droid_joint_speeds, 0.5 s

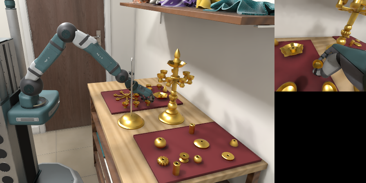R joints -6 31 106 -4 43, 689 101 44, 24 44 -87, 89 -46 1, 20, tips 15 23 124, 15 71 125, 6 44 69. Torso joints 472. Base. Camera 561 -1132 619, 5 92 -39, 100 -4 3

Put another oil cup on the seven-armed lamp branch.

[-0.03, -0.20, 0.15, 0.04, 0.01, 0.95, 0.000, 0.000, 0.000, 0.000, 0.000, 0.000, 0.000, 0.000, -0.009, 0.000, 0.000, 0.000, 0.000]
